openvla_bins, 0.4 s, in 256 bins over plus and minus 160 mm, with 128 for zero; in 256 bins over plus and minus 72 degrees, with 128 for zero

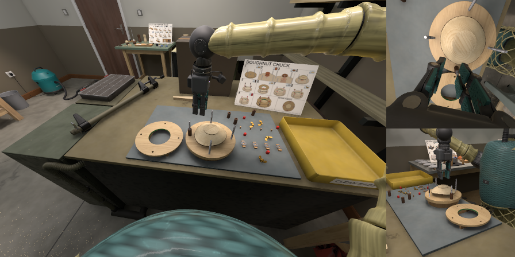R 29 -86 544, -1 72 70, -25 67 -70, 32. Camera 517, 0 -73 -69

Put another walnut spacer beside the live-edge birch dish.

197 103 156 127 138 137 80
